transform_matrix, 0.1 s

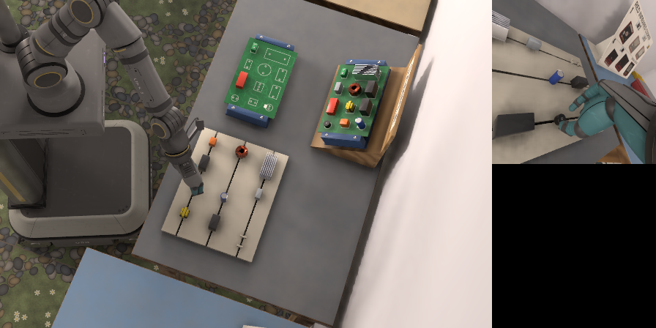R 410 -268 33, 1 0 -100, 38 -92 0, 12, tips 13 22 105, 13 57 105, 5 37 62. Base. Camera 437 -818 1687, 6 34 -94, 100 -6 4
matrix: 0.923 0.384 0.006 0.410 0.384 -0.923 0.004 -0.268 0.007 -0.001 -1.000 0.033; gripper: 0.012; thumb: 0.013 0.022 0.105; index: 0.013 0.057 0.105; middle: 0.005 0.037 0.062
base: 0.000 0.000 0.000

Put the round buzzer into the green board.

matrix: 0.923 0.384 0.006 0.410 0.384 -0.923 0.003 -0.268 0.007 -0.001 -1.000 0.024; gripper: 0.016; thumb: 0.013 0.019 0.105; index: 0.013 0.059 0.105; middle: 0.005 0.036 0.062
